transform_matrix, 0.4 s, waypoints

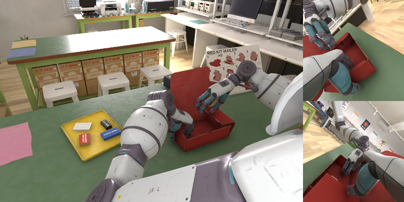R 647 -142 125, 17 36 -92, 3 93 37, 57, tips 22 19 153, 30 97 155, 5 97 155. L 649 10 26, 13 3 -99, 7 100 4, 50, tips 21 -23 153, 30 -94 154, 6 -93 154. Base. Camera 54 486 685, 75 -41 -53, -48 -88 -1
right matrix: -0.986 0.025 0.167 0.647 0.084 0.929 0.359 -0.142 -0.146 0.368 -0.918 0.125; gripper: 0.057; thumb: 0.022 0.019 0.153; index: 0.030 0.097 0.155; middle: 0.005 0.097 0.155
left matrix: -0.989 0.073 0.132 0.649 0.077 0.997 0.027 0.010 -0.130 0.037 -0.991 0.026; gripper: 0.050; thumb: 0.021 -0.023 0.153; index: 0.030 -0.094 0.154; middle: 0.006 -0.093 0.154
base: 0.000 0.000 0.000

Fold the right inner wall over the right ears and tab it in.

right matrix: -0.987 0.006 0.162 0.640 0.080 0.887 0.454 -0.224 -0.141 0.461 -0.876 0.168; gripper: 0.065; thumb: 0.022 0.013 0.153; index: 0.030 0.098 0.155; middle: 0.005 0.098 0.154
left matrix: -0.989 0.074 0.131 0.649 0.079 0.996 0.039 0.010 -0.128 0.049 -0.991 0.020; gripper: 0.053; index: 0.030 -0.098 0.156
